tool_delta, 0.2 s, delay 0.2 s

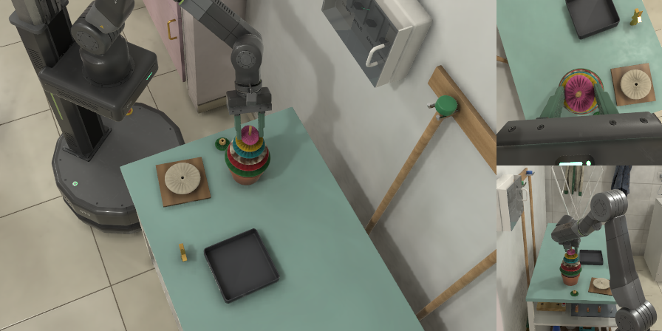R 69 1237 802, 8 89 -45, -99 0 -17, 49. Base. Camera 1454, 5 87 49, 100 -5 0

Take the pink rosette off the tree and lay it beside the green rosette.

R520500460500500500499 B500500500
